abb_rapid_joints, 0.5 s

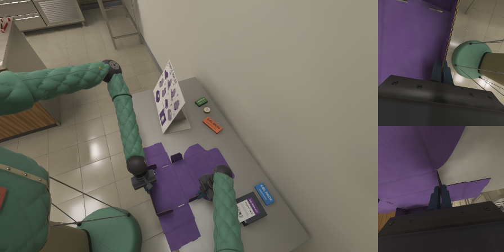R joints 72 30 -105 84 101 -82 51, 699 -123 851, -50 -1 -86, 1 -100 0, 5. L joints 65 37 -111 123 47 -55 8, 473 6 846, 3 -31 -95, -100 -1 -3, 3. Torso joints 869. Base. Camera 528 -328 1814, 25 53 -81, 91 -41 2
T_ROB_R: MoveAbsJ [72.2,30.3,-105.4,83.5,101.0,-82.4,50.6], vmax, fine, tool0;
T_ROB_R: g_MoveTo 5.3;
T_ROB_L: MoveAbsJ [64.9,37.3,-111.1,123.0,47.1,-55.2,7.7], vmax, fine, tool0;
T_ROB_L: g_MoveTo 2.6;
Set_torso [869.1];
Set_base [0.0,0.0,0.0];

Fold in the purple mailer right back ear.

T_ROB_R: MoveAbsJ [73.6,33.7,-106.1,92.2,92.1,-75.6,57.2], vmax, fine, tool0;
T_ROB_R: g_MoveTo 0.0;
T_ROB_L: MoveAbsJ [64.9,37.3,-111.1,122.9,47.6,-55.1,7.5], vmax, fine, tool0;
T_ROB_L: g_MoveTo 0.0;
Set_base [0.0,0.1,0.0];
